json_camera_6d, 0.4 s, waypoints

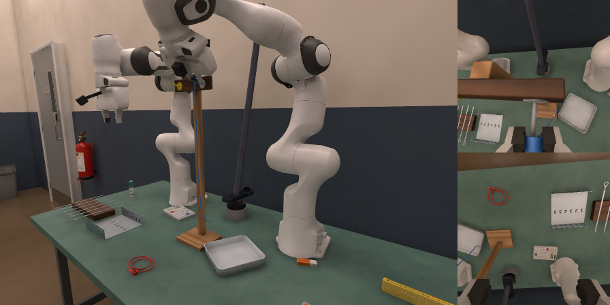R -417 -118 912, 2 98 17, -72 -11 68, 80. L -109 -244 832, 28 59 76, 79 31 -53, 15. Camera 515, -2 -98 -17
{"right": {"position": [-0.417, -0.118, 0.912], "rotation": [-0.689, 0.136, -0.712, -0.724, -0.106, 0.681], "gripper": 0.080}, "left": {"position": [-0.109, -0.244, 0.832], "rotation": [0.543, -0.749, 0.380, 0.793, 0.308, -0.525], "gripper": 0.015}}

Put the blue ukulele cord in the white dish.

{"right": {"position": [-0.417, -0.118, 0.912], "rotation": [-0.689, 0.137, -0.712, -0.724, -0.106, 0.681], "gripper": 0.080}, "left": {"position": [-0.119, -0.247, 0.812], "rotation": [0.542, -0.751, 0.378, 0.793, 0.308, -0.525], "gripper": 0.000}}
